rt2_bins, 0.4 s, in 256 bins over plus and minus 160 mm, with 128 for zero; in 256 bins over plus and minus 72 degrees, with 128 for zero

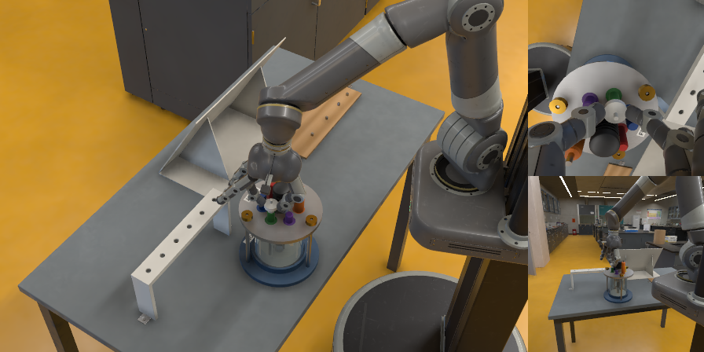R 476 167 242, 5 0 -100, 99 -9 6, 24, tips 0 -25 175, 30 108 170, 0 22 178, -30 98 176. Base. Camera 291 1197 1431, 13 -67 -73, -98 -19 0

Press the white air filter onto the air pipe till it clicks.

0 127 128 136 128 128 128 240 128 128 128 128 128 128 128 128 128 128 128 128 128 128 128
